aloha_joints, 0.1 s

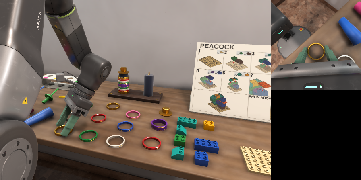R joints -12 41 100 30 66 34, 372 115 17, -44 37 -82, 65 76 0, 55. Torso joints 371. Base. Camera -57 -248 344, 90 25 -35, 28 -96 2
[-0.213, 0.708, 1.745, 0.527, 1.151, 0.589, 0.50, 0.371, 0.000, 0.000, 0.000]

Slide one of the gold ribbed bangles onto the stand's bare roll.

[-0.206, 0.675, 1.738, 0.522, 1.184, 0.615, 0.45, 0.371, 0.000, 0.000, 0.000]
